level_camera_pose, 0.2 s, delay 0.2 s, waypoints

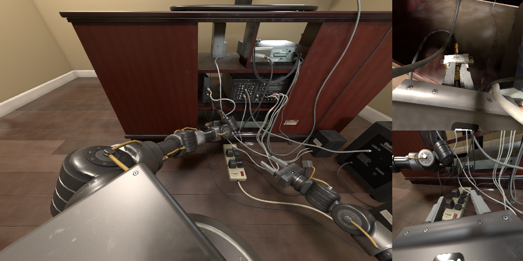R 344 520 368, -43 24 87, 90 0 44, 60. L 115 591 731, -39 60 70, 92 22 32, 13. Head 45 41. Camera 617, 0 66 75, 100 0 0
R586630342457524587590500544060 L529648433461560570592522532013 E500500

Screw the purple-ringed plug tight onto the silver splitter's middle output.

L528648433466561572593515532013 E501500
